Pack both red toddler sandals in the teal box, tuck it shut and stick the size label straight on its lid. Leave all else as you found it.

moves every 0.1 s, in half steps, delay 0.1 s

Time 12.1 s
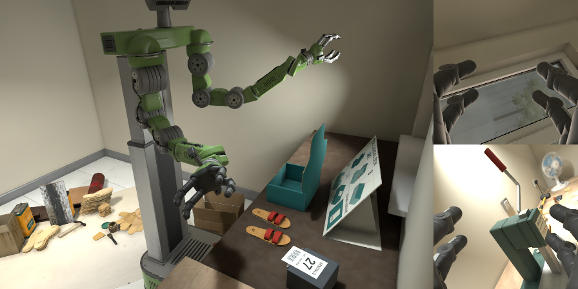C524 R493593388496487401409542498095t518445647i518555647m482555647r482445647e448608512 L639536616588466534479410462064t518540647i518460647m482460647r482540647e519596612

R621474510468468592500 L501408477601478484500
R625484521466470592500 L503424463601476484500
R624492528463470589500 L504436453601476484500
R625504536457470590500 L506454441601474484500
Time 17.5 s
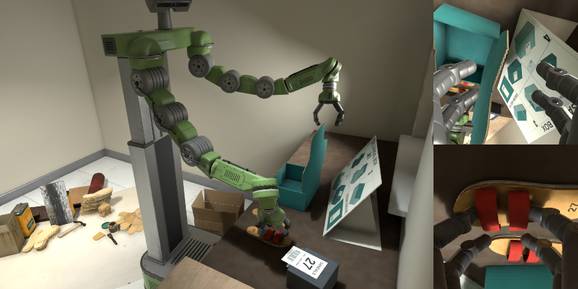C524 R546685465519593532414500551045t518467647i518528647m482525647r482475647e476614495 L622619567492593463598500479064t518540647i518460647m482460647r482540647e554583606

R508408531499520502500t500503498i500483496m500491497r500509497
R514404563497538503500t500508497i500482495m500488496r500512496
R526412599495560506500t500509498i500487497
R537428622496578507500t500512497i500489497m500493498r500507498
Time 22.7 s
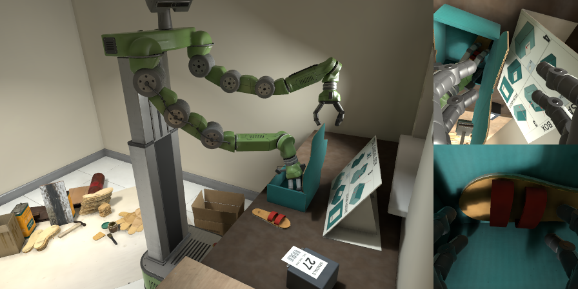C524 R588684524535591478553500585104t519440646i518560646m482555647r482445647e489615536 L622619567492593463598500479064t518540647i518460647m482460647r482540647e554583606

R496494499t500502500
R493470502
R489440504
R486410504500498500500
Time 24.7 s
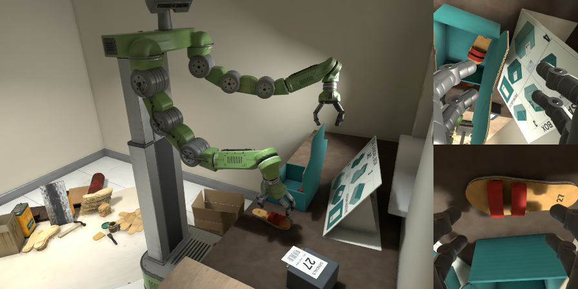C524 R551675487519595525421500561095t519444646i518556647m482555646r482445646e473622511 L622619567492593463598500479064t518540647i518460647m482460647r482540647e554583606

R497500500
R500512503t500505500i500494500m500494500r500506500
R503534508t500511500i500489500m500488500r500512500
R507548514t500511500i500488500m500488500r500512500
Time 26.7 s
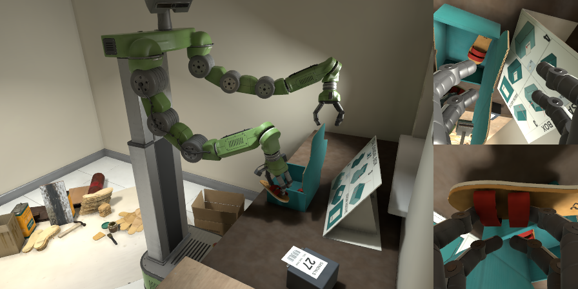C524 R558659504526596510462501592039t519468646i518523646m482511642r482489643e472622522 L622619567492593463598500479064t518540647i518460647m482460647r482540647e554583606

R544492620502606491500
R539512608502594489500
R530518587501574490500
R518512555502548491500
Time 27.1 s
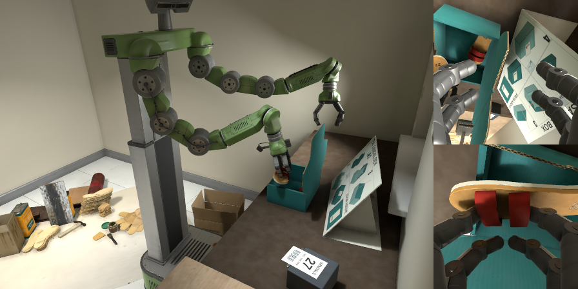C524 R568656527529595488533502594038t519469647i518523646m482510642r482490643e476621535 L622619567492593463598500479064t518540647i518460647m482460647r482540647e554582606

R506504524502522494500
R499500504
hold
hold
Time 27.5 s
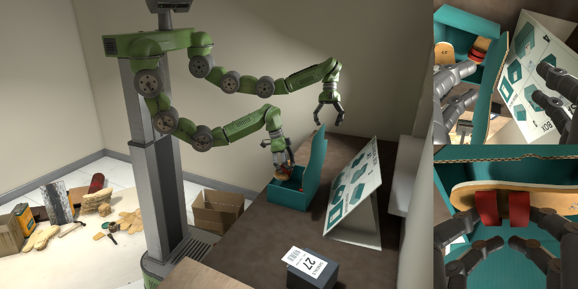C524 R571658534530594482553500585038t519469647i518523646m482510642r482490643e478620539 L622619567492593463598500479064t518540647i518460647m482460647r482540647e554582606

R497498500500500500500
R498502499e503486500
R505520497e505488497
R512544495e507494495
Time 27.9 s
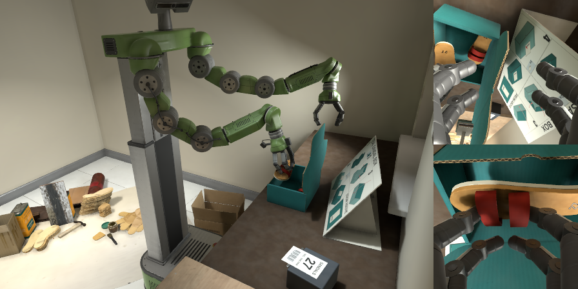C524 R571658534530594482553500585038t519469646i518523646m482510642r482490643e477620539 L622619567492593463598500479064t518540647i518460647m482460647r482540647e554582606

R510570495e504510495
R503580497e498516499 Le503496500
R496586499
R497576500
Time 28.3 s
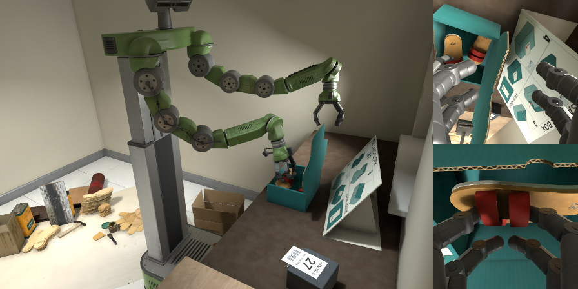C524 R573671533529594482553500585038t519470646i518523646m482510642r482490643e478620539 L622619567492593463598500479064t518540647i518460647m482460647r482540647e554582606

R497556500
R497540500
R497520500
hold
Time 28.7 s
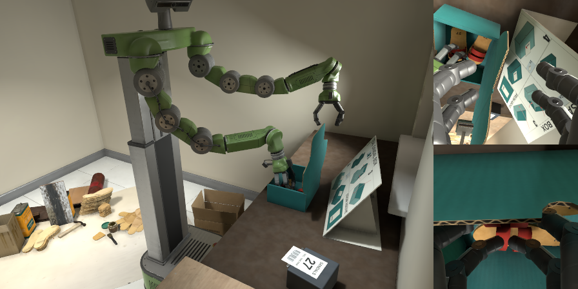C524 R573683534530594482553500585037t519470646i518523646m482510642r482490643e477622539 L622619567492593463598500479064t518540647i518460647m482460647r482540647e554582606

hold
hold
Rt500505499i500494499
Rt500499500i500499500
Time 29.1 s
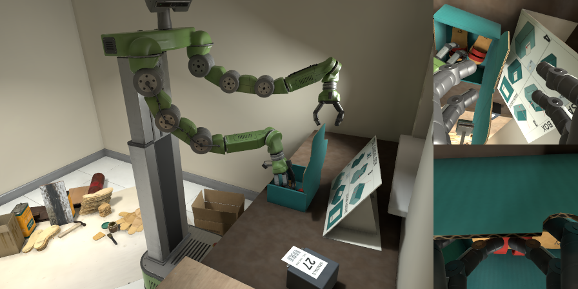C524 R573684534530594482553500585038t519470646i518523646m482510642r482490643e477623539 L622619567492593463598500479064t518540647i518460647m482460647r482540647e554582606

Ri500501500m500501500r500499500
Rt500499500i500501500m500502500r500498500
Rt500498500i500502500m500503500r500497500
Rt500497500i500502500m500504500r500496500
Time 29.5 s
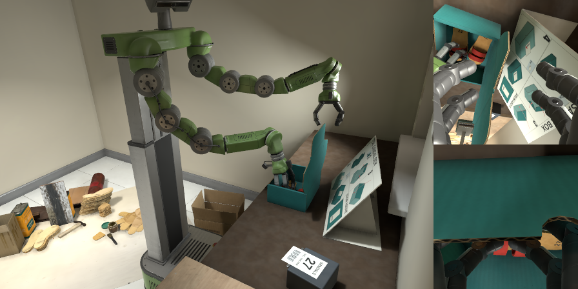C524 R573684534530594482553500585041t519468646i518525646m482511642r482489643e477623539 L622619567492593463598500479064t518540647i518460647m482460647r482540647e554582606

Rt500491500i500511500m500516502r500484502
Rt500484500i500518501m500525504r500476504
Rt500485500i500520501m500523504r500477504
Rt500495500i500517500m500515502r500485502
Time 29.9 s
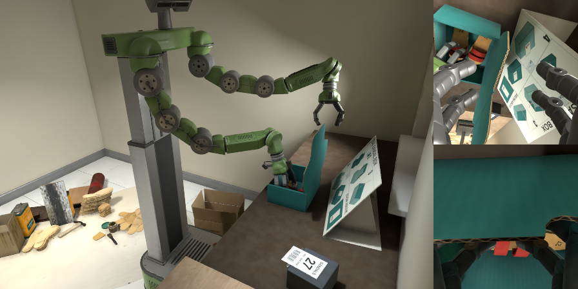C524 R573685534530594482553500585057t519460646i518532646m482524644r482476645e477623539 L622619567492593463598500479064t518540647i518460647m482460647r482540647e554582606

Rt500503500m500507500r500492500
Rt500506500i500499500
Rt500506500i500494500m500502500r500498500
hold
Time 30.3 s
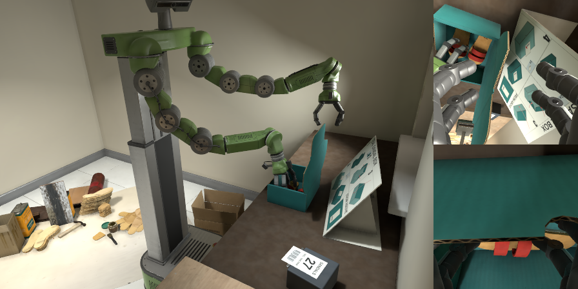C524 R573684534530594482553500585076t519456646i518547646m482539646r482461646e477623539 L622619567492593463598500479064t518540647i518460647m482460647r482540647e554582606

Ri500495500
hold
hold
hold
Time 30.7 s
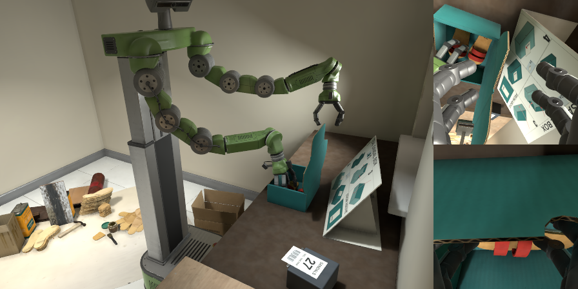C524 R573685534530594482553500585066t519460646i518541646m482540646r482460647e477623539 L622619567492593463598500479064t518540647i518460647m482460647r482540647e554582606

R494480500
R490448502i500498501
R487414502
R482392500501496498500i500499500
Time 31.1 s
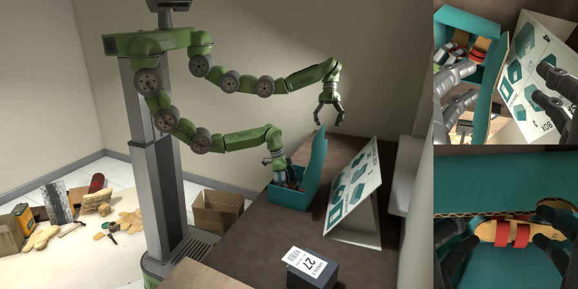C524 R572678534530594482552500585065t519460646i518540647m482540646r482460647e476623539 L622619567492593463598500479064t518540647i518460647m482460647r482540647e554582606

R468392475504482493500
R451406437507458482500i500501500
R439428397509438474500i500501500
R437444374510428467500
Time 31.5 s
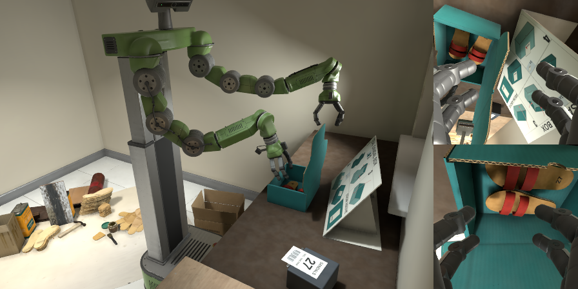C524 R566658527540591492535493594064t519460646i518540647m482540646r482460647e469624535 L622619567492593463598500479064t518540647i518460647m482460647r482540647e554582606

R449452363508422460500
R473456357506422453500
R498458356503428447500
R518458357502432443500
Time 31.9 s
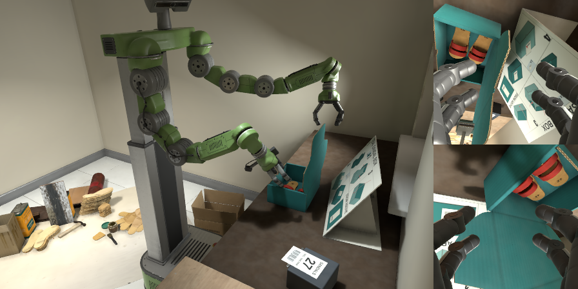C524 R558648500560575525478485596065t519460646i518540647m482540646r482460647e457627523 L622619567492593463598500479064t518540647i518460647m482460647r482540647e554582606

R525462373500442448500
R521468396498454456500
R512478434499470470500
R502488473499486486500
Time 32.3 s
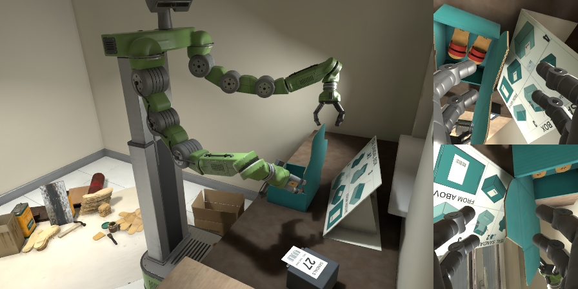C524 R563641477567553551441498580065t519460646i518540647m482540646r482460647e466619501 L623619567492593463598500479064t518540647i518460647m482460647r482540647e554582606

hold
hold
hold
hold
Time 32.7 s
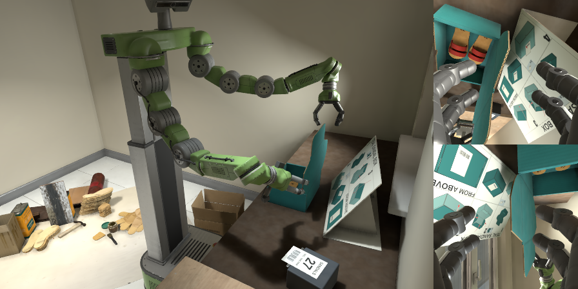C524 R563640475567551553438500578065t519460646i518540647m482540646r482460647e468616497 L622619567493593463598500479064t518540647i518460647m482460647r482540647e554582606

hold
R502498501
R500498503
hold
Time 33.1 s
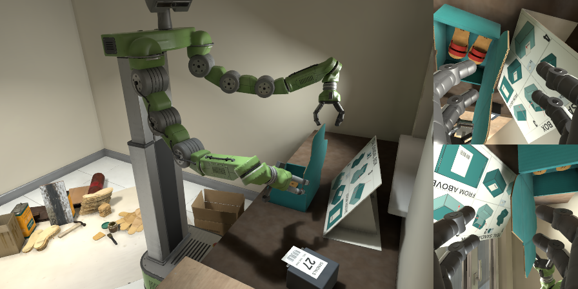C524 R564640475567551553438500578065t519460646i518540647m482540646r482460647e468616497 L622619567492593463598500479064t518540647i518460647m482460647r482540647e554582606

hold
hold
R514512517498486499500t500503500i500497500m500497500r500503500 L492524493500514500500t500497500i500503500m500503500r500497500
R529526533498472499500t500505500i500495500m500495500r500505500 L490550484500526500500t500495500i500505500m500505500r500495500
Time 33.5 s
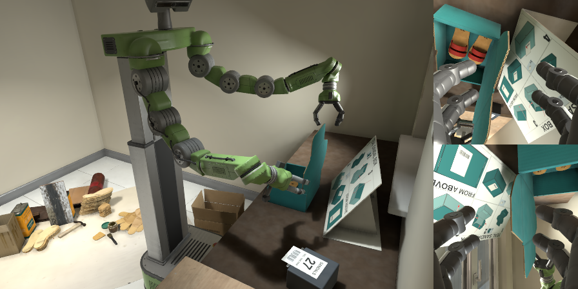C524 R564640475567551554438500578064t519460646i518540647m482540646r482460647e468616497 L622619567492593463598500479064t518540647i518460647m482460647r482540647e554582606

R537534540500470500500 L489564480500528500500t500495500
R535532539500476500500t500505500i500495500m500495500r500505500 L490560478500522500500t500495500i500505500m500505500r500495500
R531528537500486500500t500505500i500495500m500495500r500505500 L487554481500514500500t500495500i500505500m500505500r500495500
R525524538t500505500i500495500m500495500r500505500 L486544485t500495500i500505500m500505500r500495500
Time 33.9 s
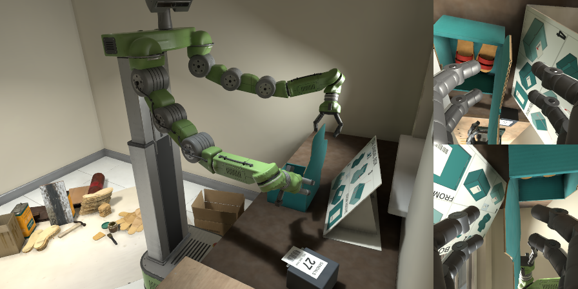C524 R572647483556551566424500564053t519466646i518535647m482534646r482465647e477610494 L621632562485593465592501461053t518534647i518465647m482465647r482535647e555582604

R520522535t500505500i500495500m500495500r500505500 L485542487t500495500i500505500m500505500r500495500
R519520533t500505500i500495500m500495500r500505500 L486540485t500495500i500505500m500505500r500495500
R513512519t500505500i500495500m500495500r500505500 L489526491t500495500i500505500m500505500r500495500
Rt500505500i500495500m500495500r500505500 L494508498t500495500i500505500m500505500r500495500
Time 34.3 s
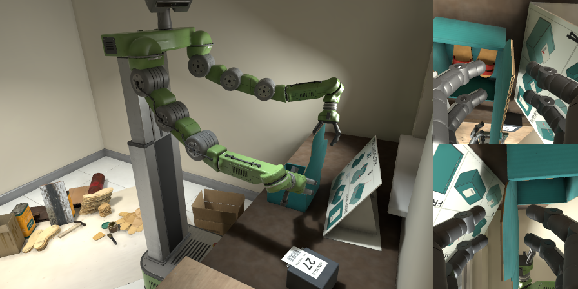C524 R576652490555551566423500564042t519472646i518529647m482529647r482471647e481609496 L619641559485593466592500460041t518528647i518471647m482471647r482529647e554584602

R500498500t500505500i500495500m500495500r500505500 Lt500495500i500505500m500505500r500495500
Rt500505500i500495500m500495500r500505500 Lt500495500i500505500m500505500r500495500
Rt500505500i500495500m500495500r500505500 Lt500495500i500505500m500505500r500495500
Rt500505500i500495500m500495500r500505500 Lt500495500i500505500m500505500r500495500
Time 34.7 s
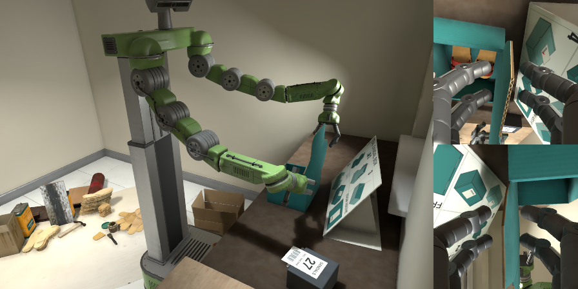C524 R577652490555551566423500564030t519478646i518524647m482523647r482477647e482609496 L619642559485593466592500460029t518522647i518477647m482477647r482523647e553585602

Rt500505500i500495500m500495500r500505500 Lt500495500i500505500m500505500r500495500
R496498502t500505500i500495500m500495500r500505500 Lt500495500i500505500m500505500r500495500
R493498505t500505500i500495500m500495500r500505500 L492498503t500495500i500505500m500505500r500495500
R489498506500502500500t500505500i500495500m500495500r500505500 L488498505500498500500t500495500i500505500m500505500r500495500
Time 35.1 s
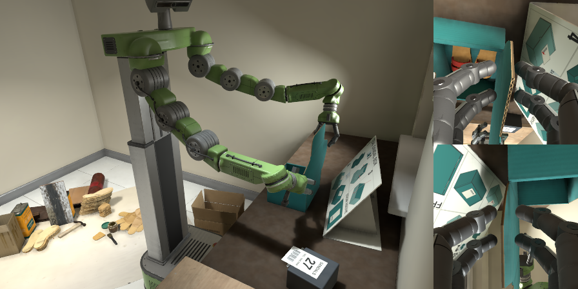C524 R577652490555551566423500564018t519484646i518518647m482517647r482482647e482609496 L619641559485593466592500460017t518516647i518482647m482482647r482518647e553585602

R484498513500512500500t500505500i500495500m500495500r500505500 L483498507500488500500t500495500i500505500m500505500r500495500
R479498519500524500500t500505500i500495500m500495500r500505500 L477496509500476500500t500495500i500505500m500505500r500495500
R474500527500542500500t499500500i500494500m500495500r500505500 L468498509500456500500t500499500i500505500m500505500r500495500
R473500535500560500500i500494500m500495500r500505500 L464498508500440500500t500501500i500505500m500501500r500495500
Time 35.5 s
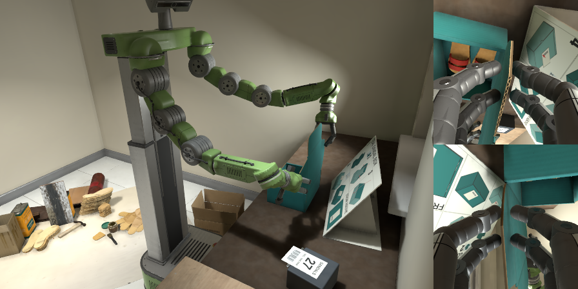C524 R574652493562552559431500572007t519489647i518512647m482512647r482488647e475616501 L616642560489593464596500471007t518511647i518488647m482487647r482512647e550592603

R473500543501572498500t500499500i500494500m500500499r500505500 L459498504500430500500i500505500r500495500
R478498547501576498500i500494500m500501500r500505500 L459498499500424500500i500505500m500500499r500495500
R485500548503578500500t500505499i500497499m500496499r500503499 L461500490499422502500t500494498i500503499m500506498r500497499
R492502549501578498500t500510496i500492495m500489496r500508495 L463500484499422502500t500488496i500508496m500514495r500492496
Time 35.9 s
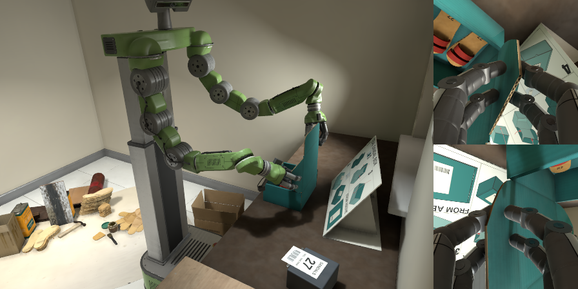C524 R570652500583552522474500597005t519485648i518506647m482512647r482493647e454631521 L609641561509593464598499521006t518516648i518494647m482485647r482506647e537609605

R499502547501574498500t500514494i500488493m500482493r500513493 L469500481499426502500t500484493i500513492m500519492r500487492
R505502549501572498500t500514494i500488493m500483493r500515492 L471500478500428500500t500485494i500512493m500518492r500487493
R512502547500572500500r500516492 L474500475500428500500t500488495r500487493
R518502547500572500500m500486493 L477500472500428500500m500515493
